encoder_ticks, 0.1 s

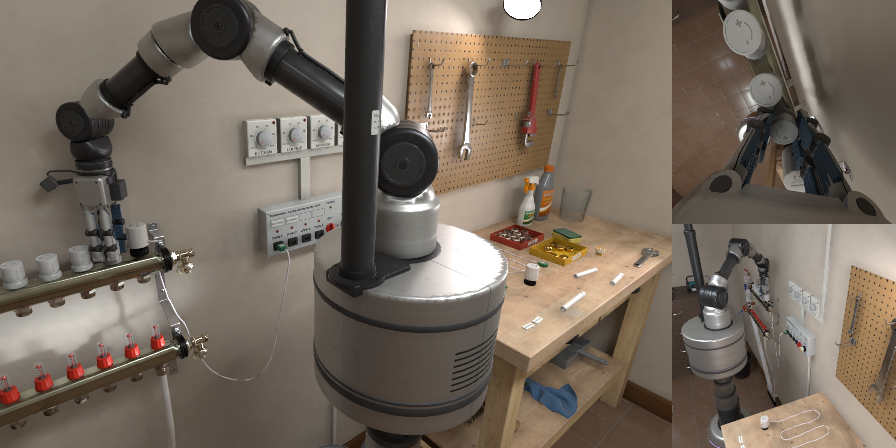R joints -44 50 75 0 55 168, 450 405 317, 0 0 -100, 83 -55 0, 32. Torso joints 307. Camera -477 547 689, 73 -58 -36, -62 -79 2
1547,2614,2905,2046,2670,3954,32,307

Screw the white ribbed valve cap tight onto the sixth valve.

1546,2612,2909,2046,2668,3955,30,307
